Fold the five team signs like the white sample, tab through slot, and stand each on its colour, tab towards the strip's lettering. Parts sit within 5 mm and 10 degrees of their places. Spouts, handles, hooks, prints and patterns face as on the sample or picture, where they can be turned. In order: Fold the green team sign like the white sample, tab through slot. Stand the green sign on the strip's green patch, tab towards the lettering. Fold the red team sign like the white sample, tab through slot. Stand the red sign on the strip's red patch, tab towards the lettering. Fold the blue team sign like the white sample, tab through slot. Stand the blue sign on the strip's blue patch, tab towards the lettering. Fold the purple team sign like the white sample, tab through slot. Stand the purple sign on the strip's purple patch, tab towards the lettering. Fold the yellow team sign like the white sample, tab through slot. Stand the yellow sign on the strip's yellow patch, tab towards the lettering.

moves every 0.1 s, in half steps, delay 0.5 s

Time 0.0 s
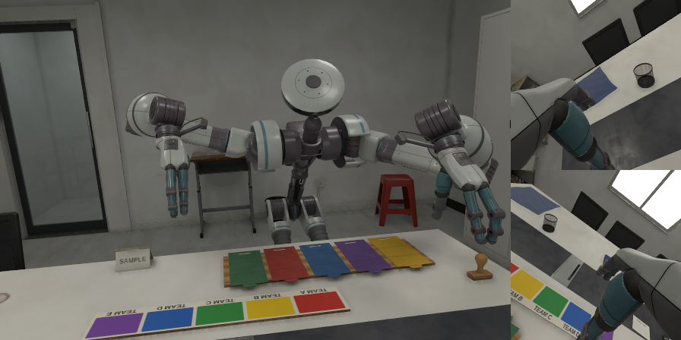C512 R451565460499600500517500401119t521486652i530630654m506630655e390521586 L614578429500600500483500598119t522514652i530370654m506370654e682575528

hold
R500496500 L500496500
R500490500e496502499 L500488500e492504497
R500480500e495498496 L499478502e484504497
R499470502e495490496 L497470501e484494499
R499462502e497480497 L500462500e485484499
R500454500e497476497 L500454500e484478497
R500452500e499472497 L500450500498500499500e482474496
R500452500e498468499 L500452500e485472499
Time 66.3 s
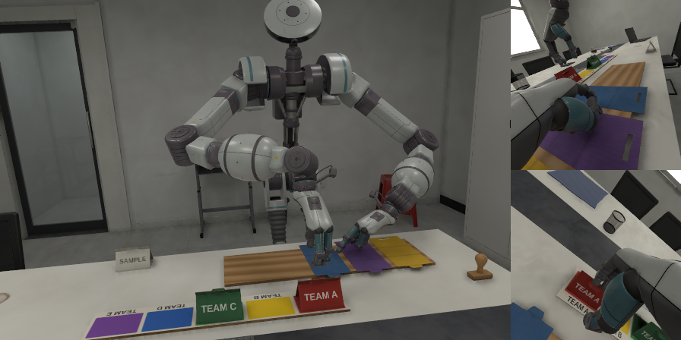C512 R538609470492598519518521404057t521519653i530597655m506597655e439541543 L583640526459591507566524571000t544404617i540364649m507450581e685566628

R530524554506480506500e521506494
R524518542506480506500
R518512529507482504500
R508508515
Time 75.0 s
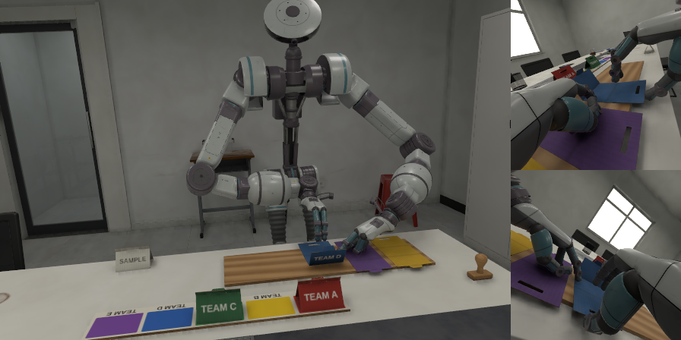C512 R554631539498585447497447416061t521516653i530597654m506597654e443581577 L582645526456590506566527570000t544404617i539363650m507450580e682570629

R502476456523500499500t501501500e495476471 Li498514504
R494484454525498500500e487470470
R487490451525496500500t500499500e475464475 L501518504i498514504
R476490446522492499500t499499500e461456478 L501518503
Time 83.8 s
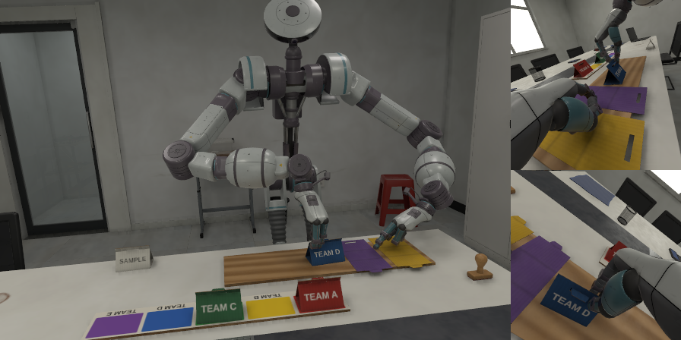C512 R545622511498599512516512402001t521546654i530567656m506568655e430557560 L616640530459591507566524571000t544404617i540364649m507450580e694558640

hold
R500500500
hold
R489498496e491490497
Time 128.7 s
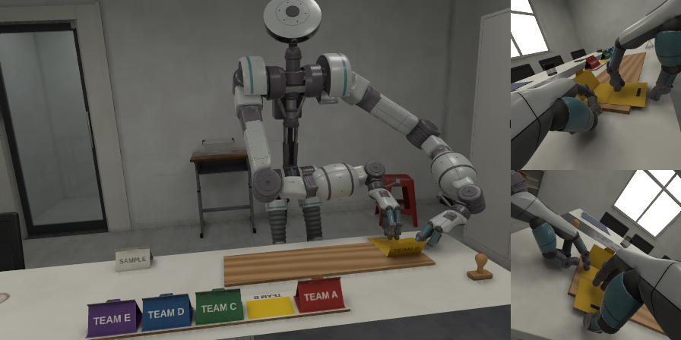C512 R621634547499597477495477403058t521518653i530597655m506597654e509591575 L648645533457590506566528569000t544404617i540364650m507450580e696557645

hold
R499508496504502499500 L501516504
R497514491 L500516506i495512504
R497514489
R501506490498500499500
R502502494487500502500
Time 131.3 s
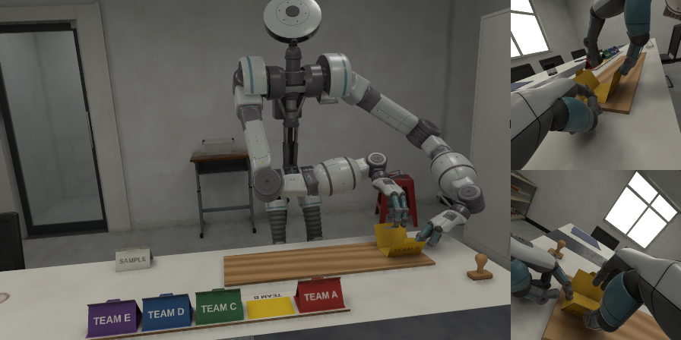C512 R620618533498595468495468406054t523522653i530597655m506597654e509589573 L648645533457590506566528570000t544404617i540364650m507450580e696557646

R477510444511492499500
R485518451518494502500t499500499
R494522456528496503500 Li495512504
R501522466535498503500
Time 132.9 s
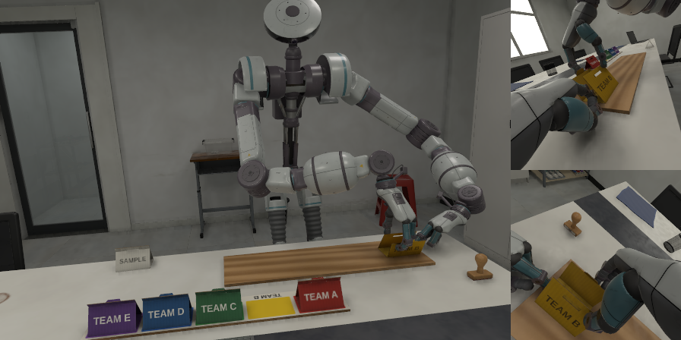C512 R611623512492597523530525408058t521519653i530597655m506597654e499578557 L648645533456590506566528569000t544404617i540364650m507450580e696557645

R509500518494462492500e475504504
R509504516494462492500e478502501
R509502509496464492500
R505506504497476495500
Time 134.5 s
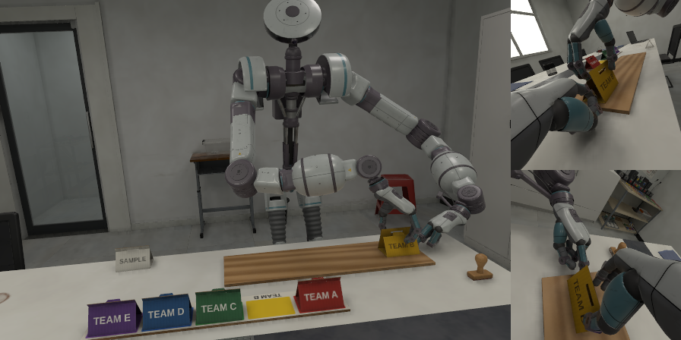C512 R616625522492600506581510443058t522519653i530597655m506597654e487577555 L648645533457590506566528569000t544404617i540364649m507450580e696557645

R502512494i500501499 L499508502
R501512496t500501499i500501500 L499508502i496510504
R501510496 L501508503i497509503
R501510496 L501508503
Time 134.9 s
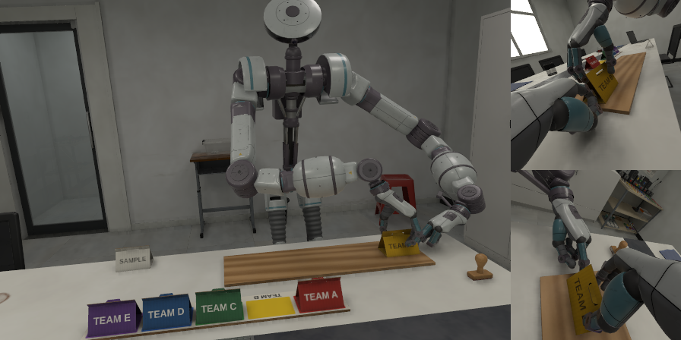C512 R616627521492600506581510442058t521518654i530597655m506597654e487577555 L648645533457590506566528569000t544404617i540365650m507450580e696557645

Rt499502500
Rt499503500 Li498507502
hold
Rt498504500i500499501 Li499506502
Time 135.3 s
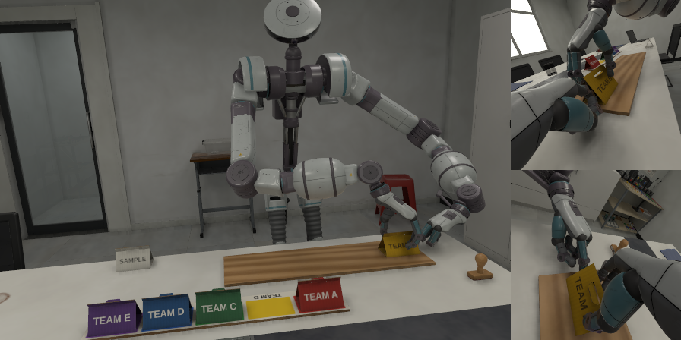C512 R616629520492600506581510442059t521518653i530598654m506597654e488578556 L648644533457590506567527569000t544404617i538366651m507450580e696556645

R500504500500500500500 L502508501i499506502
R498498499500514500500
R494490500500530500500t498504500 L501506503i499505502
R491484501499538502500t499504500 L501504503i499505501
R491484503499540502500t500501500 L501502503
R489486501499540502500t501498500i500500499 L502500501i500504501
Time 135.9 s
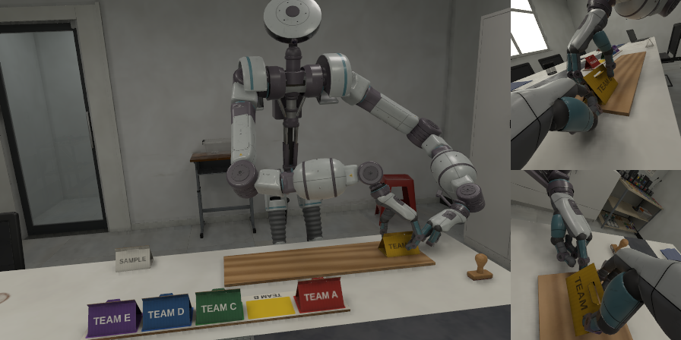C512 R616629520492600506581510442060t522517653i530598655m506597654e488578556 L648644533458590506567526570000t544404617i538366651m507450580e696556645

R487488500502540501500t501501500i500497499m500499500e513514517 L504498501
R489490501502540501500t501505500i500493499m500496500e518512516 L502496501
R490492499499540502500t500509500i500491500m500492500 L504496501i500501501
R491496501499540502500t500511500i500489500m500490500 L508494503
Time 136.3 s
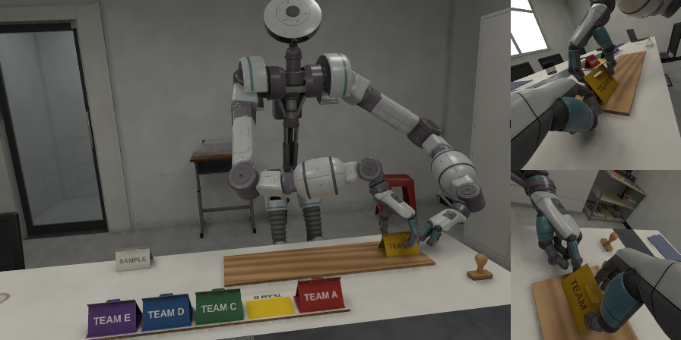C512 R615627520493599508567510426055t520521653i530597655m506597654e489581559 L648644533458590507567526570000t544404617i539366650m507450580e697555646

R491496501501538503500t500510500i500489500m499489500 L518492504i501498499
R496498501501532503500t500510500i500490500m499489500 L537490504i501497498
R496500499499528502500t500503500i500496500m500496500 L552486507i501496498e511480504
R497502501499520502500t500503500i500497500m500496500 L552476515i500497499e519470513
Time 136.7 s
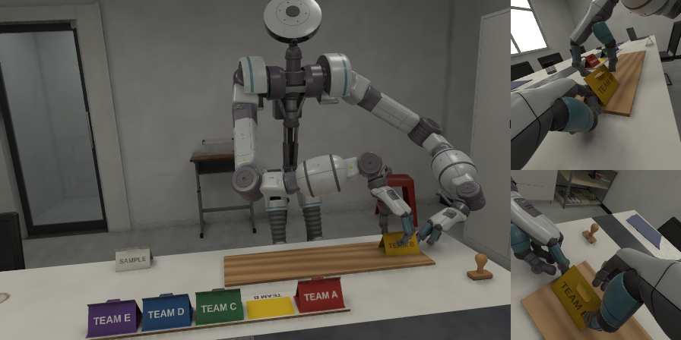C512 R613624520496599511543511410050t521523653i530592654m506594654e492584563 L648643533459591507567525570000t544404617i539369651m507450580e697554646

R497500501499514502500t500501499m500499500 L543462523e523462520
Rt501512497i500492498m500496499 L535456528e525458527
Rt500502500i500499500m500498500 L535448527
Rt500506499i500496499m500498500 L532458525
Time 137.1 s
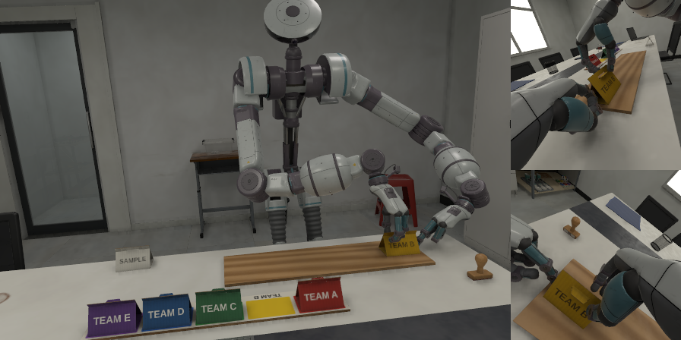C512 R611623520498599512518512402024t521536653i530579654m505581654e497587568 L654641534459591507567524570000t544404617i540366650m507450580e698553646

Rt501513496i499491497m500495498 L525468519
Rt500497501i500503501m500500501 L513484511
hold
Rt499489503
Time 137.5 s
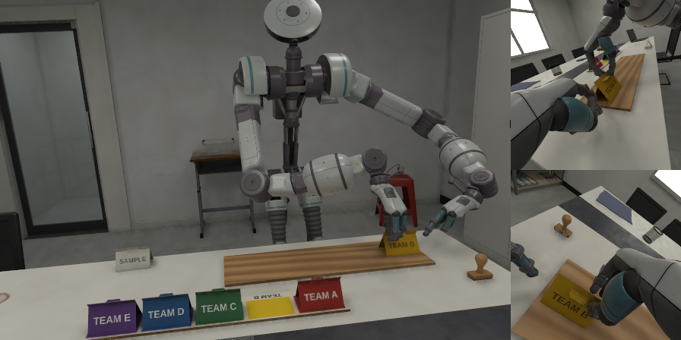C512 R611623520499599512509512401014t522542652i530574653m506578654e499588570 L663632538460591507567524570000t544404617i540364649m507450580e703545650

Rm500501500
hold
hold
hold
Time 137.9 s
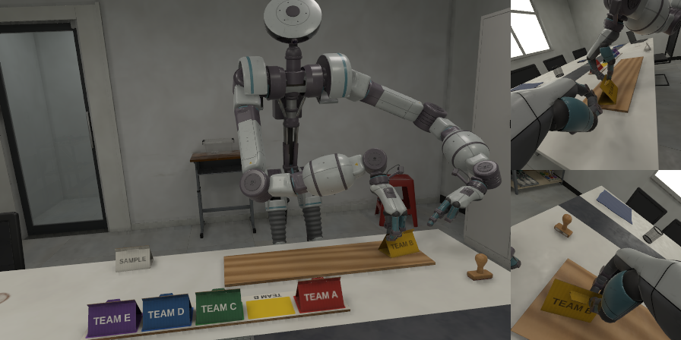C512 R611623520499599512510512401008t522546651i530573653m506576654e499588570 L667626542459591507567524570000t544404617i540364650m507450580e706538654

R499500502
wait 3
Rt500504500i500496500m500497500
Rt500506500i500495500m500495500
Ri500494500m500495500
Rt500505500i500494500m500495500
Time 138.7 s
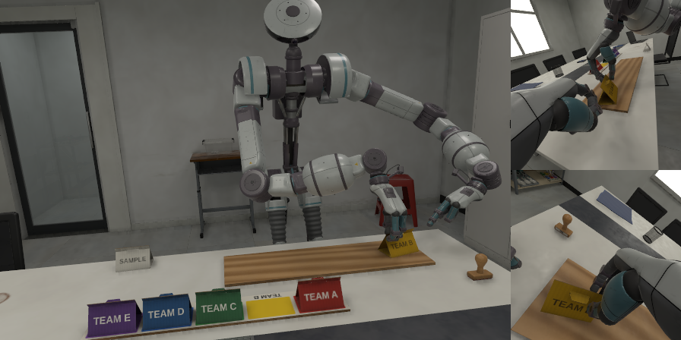C512 R610623520499599512510512401019t521538653i530578655m506578654e499588570 L667627542459591508567524570000t544404617i540364650m507450580e706539654

Rt500504500i500494500m500495500
Rt500504500i500494500m500495500
Rt500505500i500495500m500495500
Rt500503500m500495500
Rt500503499i500498499m500499499
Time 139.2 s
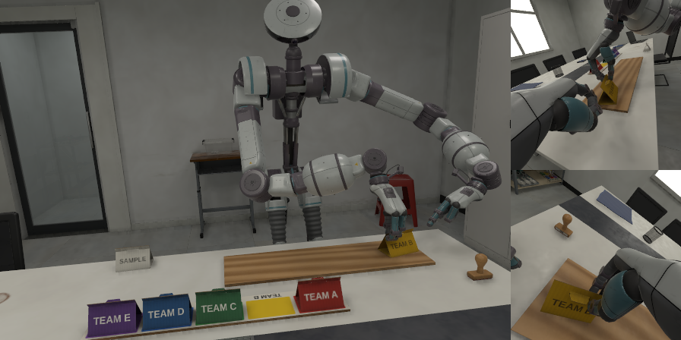C512 R610623520499599512510512401009t521543653i530572655m506573654e499588570 L667627542459591508567524570000t544404617i540364650m507450580e706539654

hold
R500498500
R500494500
R500486500
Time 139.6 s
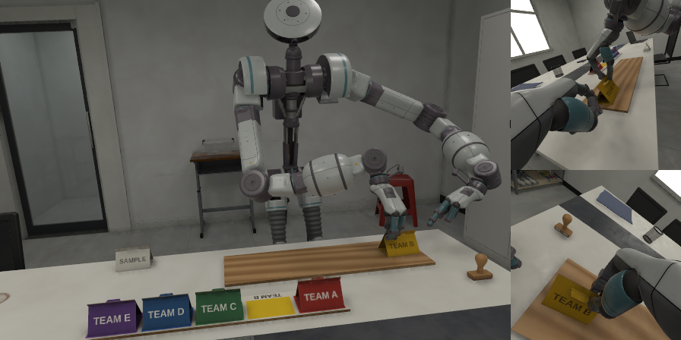C512 R610623520499599512510512401000t521547654i530567655m505568655e499588570 L667627542459591508567524570000t544404617i540364650m507450580e706539654

R500476500
R502476501
hold
R500498500
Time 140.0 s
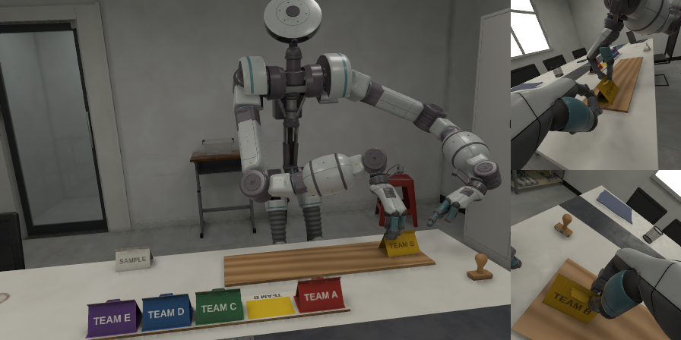C512 R610623520499599512510512401000t521547653i530566655m505568654e499588570 L667627542459591508567524570000t544404617i540364650m507450580e706539654

hold
hold
hold
R481496494e482496492
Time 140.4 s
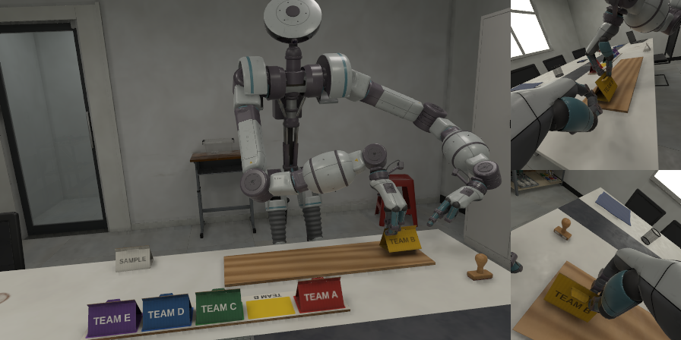C512 R611619520499599512510512401000t521547653i530567655m505568654e500588569 L667627542459591508567524570000t544404617i540364650m507450580e706539654

R459492484502500501500e463494490
R435488474e442494491
R419486471503500499500e430494494
R404486466e415494495
R396486463502502501500e411490496
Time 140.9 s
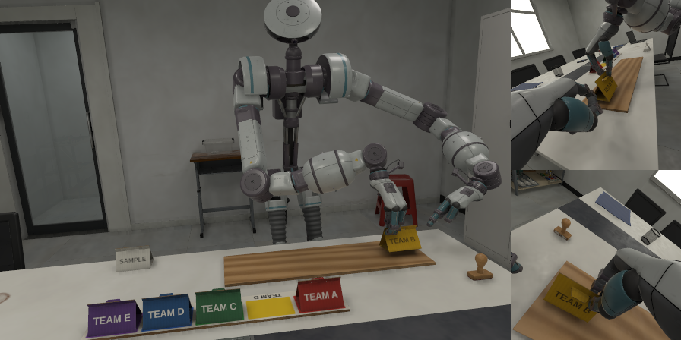C512 R610618520499599512510512401000t522547653i530567655m505568654e500588569 L667627542459591508567524570000t544404617i540364650m507450580e706539654

R393488462504500501500
R393490460
R393494460
R394496463502502501500e410478506
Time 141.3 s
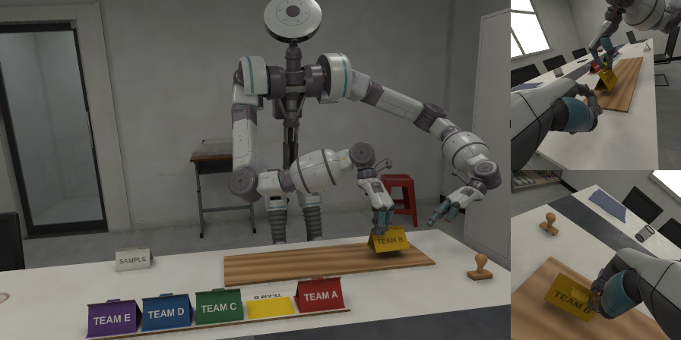C512 R596616515499599513510513401000t521547653i530567655m505568654e489586567 L667627542459591508567524570000t544404617i540364650m507450580e706539654

R393496462
R393496460502500501500
R393500462
R394500463502500501500
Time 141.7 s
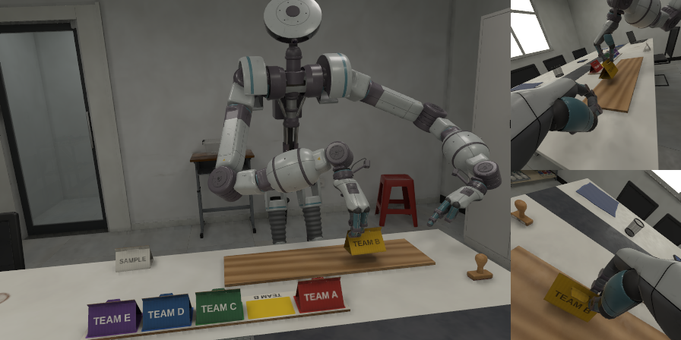C512 R573613507499599514510514401000t521547653i530567655m505568654e470584567 L667627542459591508567524570000t544404617i540364650m507450580e706539654

R392500464e419464515
R393498462502500501500e421460516
R393498460503500499500e427460518
R395500461503502499500e433462518
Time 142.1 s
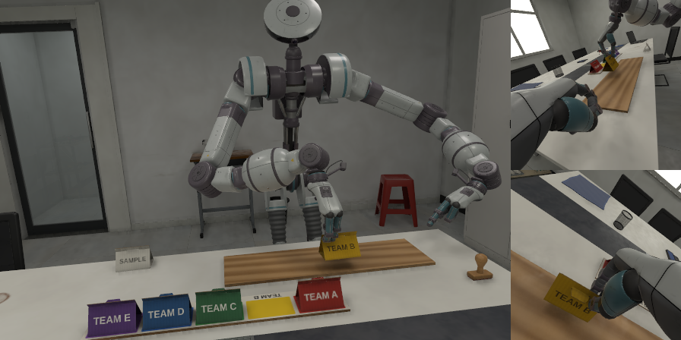C512 R551612499499599515509515402000t521547653i530567655m505568654e451579569 L667627542459591508567524570000t544404617i540364650m507450580e706539654

R395502454502502501500
R399504447502500501500
R413506433
R424510420
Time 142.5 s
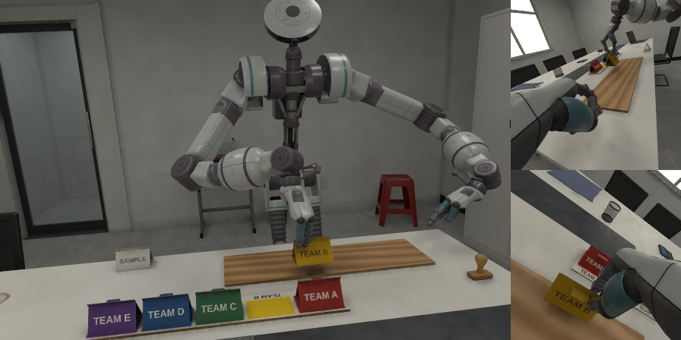C512 R528612492498599516510516402000t521547653i530567655m505568654e434572573 L667627542459591508567524570000t544404617i540364650m507450580e706539654

R445514406502500501500
R463514397
R484516402
R496516417
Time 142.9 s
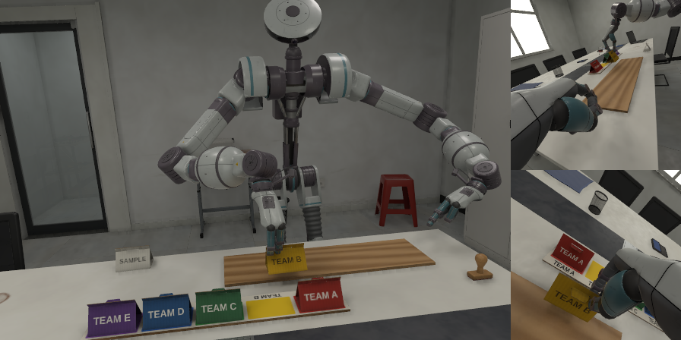C512 R506612482498598518509518402000t521547653i530566655m505568654e422564576 L667627542459591508567524570000t544404617i540364650m507450580e706539654

R504512438499500502500
R506506458
R505504479
hold
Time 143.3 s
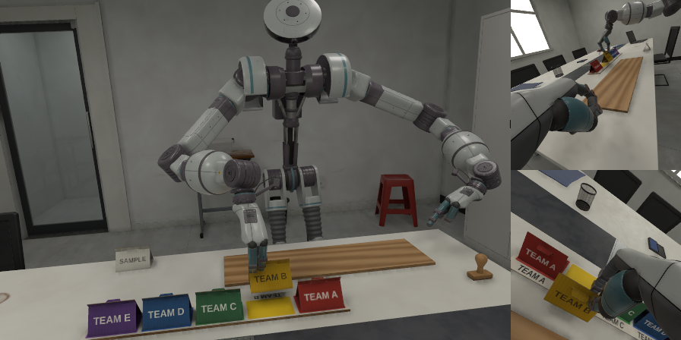C512 R496615462499598520509520402000t521547653i530567655m505568654e424561570 L667627542459591508567524570000t544404617i540364650m507450580e706539654

hold
hold
R498512499
R496526499498502499500e498502506
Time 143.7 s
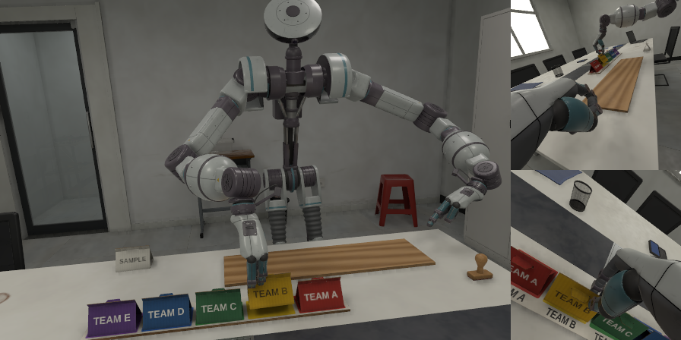C512 R496617450498598520509520403000t521547653i530567655m505568654e432561562 L667627542459591508567524570000t544404617i540364650m507450580e706539654

R497530501
R497520501
R500516500
R500510500t500502499
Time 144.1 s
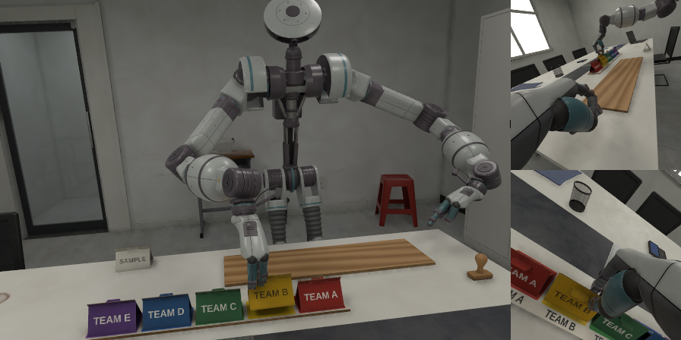C512 R496617450498598520509520402000t521547653i530567655m505568654e433561562 L667627542459591508567524570000t544404617i540364650m507450580e706539654

R500506500t500501500i500499500m500500501
Rt501500500i500501500m500501500
Rt500499500
Ri500502500m500502500
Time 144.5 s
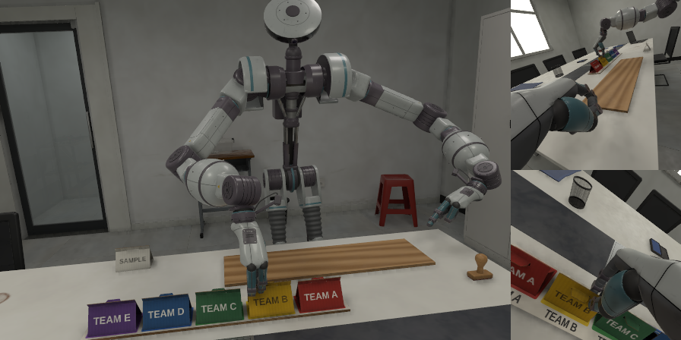C512 R495623450498598519508519402000t521547653i530567655m505568654e433562562 L667627542459591508567524570000t544404617i540364650m507450580e706539654

Rt500499500i500502500m500502500
Rt500497500i500504500m500504500
Rt500494500i500510500m500508500
Rt500494500i500511500m500506501
